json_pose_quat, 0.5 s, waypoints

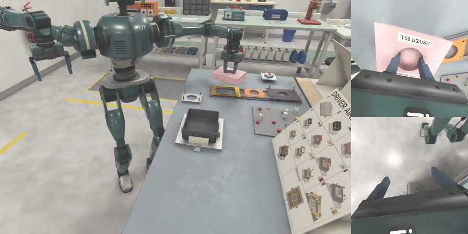R 250 -379 235, 0 0 -100, -18 98 0, 110. L 321 503 106, 1 0 -100, 90 44 1, 46. Base. Camera 1248 -336 604, -74 39 -56, 46 89 1
{"right": {"position": [0.250, -0.379, 0.235], "rotation": [0.002, 0.091, -0.996, 0.000], "gripper": 0.110}, "left": {"position": [0.321, 0.503, 0.106], "rotation": [0.002, 0.531, 0.847, 0.003], "gripper": 0.046}, "base": [0.000, 0.000, 0.000]}

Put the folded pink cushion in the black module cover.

{"left": {"position": [0.406, 0.383, 0.121], "rotation": [0.008, 0.696, 0.718, 0.000], "gripper": 0.050}}
